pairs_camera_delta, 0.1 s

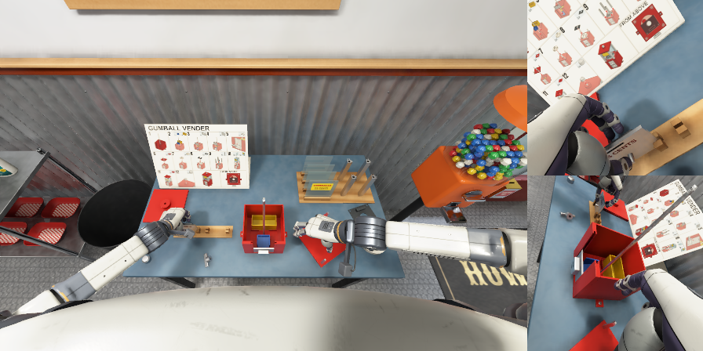R 160 214 693, 1 56 83, -86 -42 29, 96, tips 15 -11 123, 23 105 125, 6 105 125, -10 40 66, -21 39 59. L -310 195 835, 0 53 85, -1 85 -53, 30, tips 15 -24 125, 24 -69 125, 7 -69 125, -10 -40 66, -22 -39 60. Base. Head 0 56. Camera 866, 0 -56 -83

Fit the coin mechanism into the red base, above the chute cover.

R: position x=+0 y=+0 z=+0 index index_x=+0 index_y=+0 index_z=+0 middle middle_x=+0 middle_y=+0 middle_z=+0 ring ring_x=+0 ring_y=+0 ring_z=+0 little little_x=+0 little_y=+0 little_z=+0 | L: position x=+1 y=+1 z=+0 rotation rx=+0.5 ry=+0.0 rz=+0.0 grip=-1 thumb thumb_x=+0 thumb_y=+0 thumb_z=+0 index index_x=+0 index_y=+0 index_z=+0 middle middle_x=+0 middle_y=+0 middle_z=+0 ring ring_x=+0 ring_y=+0 ring_z=+0 little little_x=+0 little_y=+0 little_z=+0 | head pan=-0.1 tilt=+0.0
